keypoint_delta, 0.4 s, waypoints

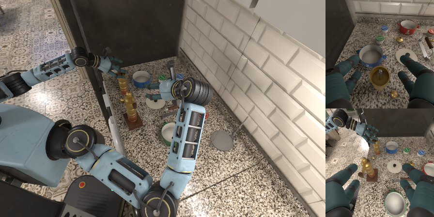R 13 464 456, -42 62 66, 87 8 48, 85, tips 19 -50 131, 19 51 131, -19 51 131, -19 -51 131. L -194 624 743, 72 58 37, 46 0 -89, 76, tips 19 46 131, 19 -46 131, -19 -46 131, -19 46 131. Base. Camera 813, 4 79 61, 100 -5 0

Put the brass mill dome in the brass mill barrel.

R512567590570515545524508478t500514500i500483500m500483500r500517500 L500453499490500522512500479t500491500i500513500m500512500r500488500
